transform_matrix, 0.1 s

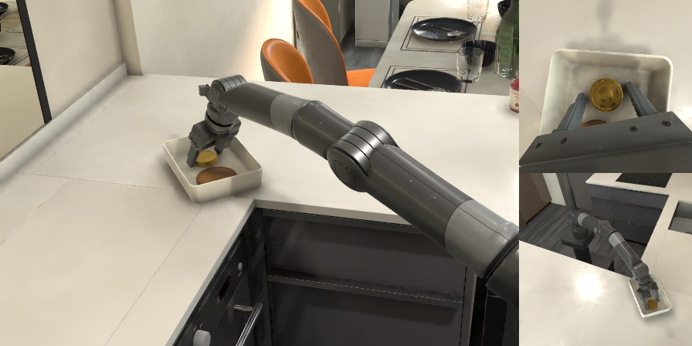R 839 -472 22, 46 -26 -85, -50 -87 0, 74. Camera 180 960 850, 30 -82 -49, -95 -31 -7
matrix: 0.739 -0.495 0.457 0.839 -0.421 -0.869 -0.260 -0.472 0.526 0.000 -0.851 0.022; gripper: 0.074

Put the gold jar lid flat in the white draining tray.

matrix: 0.735 -0.495 0.463 0.839 -0.420 -0.869 -0.263 -0.472 0.533 -0.002 -0.846 0.038
